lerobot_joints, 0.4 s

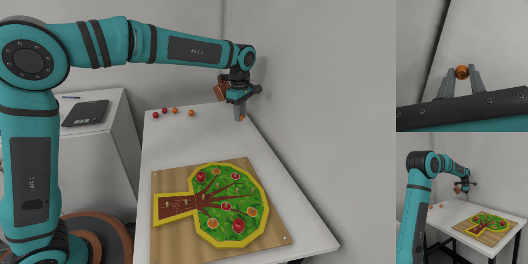R joints 7 18 88 -7 72 -102, 826 -117 59, 1 -12 -99, -99 -12 0, 26. Base. Camera 299 -536 483, 48 64 -60, 78 -62 -4
{"j1.pos": 6.9, "j2.pos": 17.8, "j3.pos": 88.1, "j4.pos": -6.8, "j5.pos": 72.4, "j6.pos": -101.6, "grip.pos": 24, "forward.pos": 0.0, "left.pos": 0.0, "turn_left.pos": 0.0}

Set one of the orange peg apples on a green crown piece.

{"j1.pos": 13.8, "j2.pos": 9.7, "j3.pos": 97.3, "j4.pos": -7.2, "j5.pos": 73.5, "j6.pos": -82.1, "grip.pos": 0, "forward.pos": 0.1, "left.pos": 0.1, "turn_left.pos": 0.0}
